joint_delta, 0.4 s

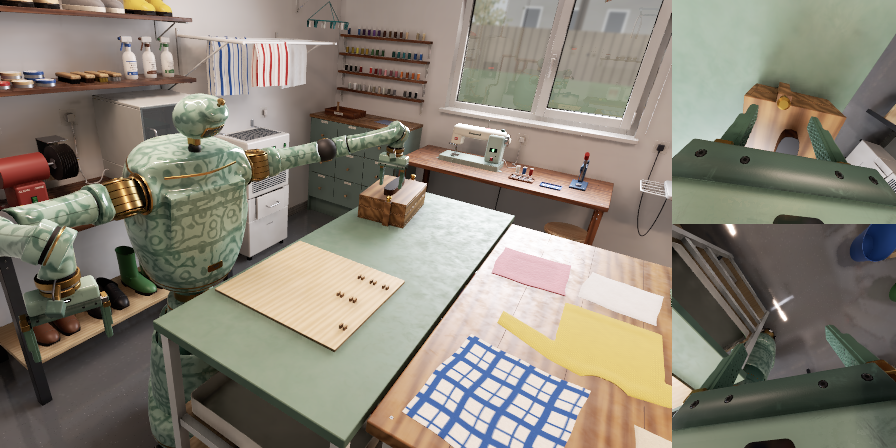R joints 128 81 -105 91 -131 129 -25, 432 -527 174, 1 0 -100, -21 -98 0, 110. L joints 109 81 -76 53 131 -141 -53, 377 707 187, 0 0 -100, -98 -22 0, 69. Torso joints 287. Base. Camera 1200 -743 757, -54 73 -42, 78 62 7

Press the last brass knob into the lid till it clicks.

done
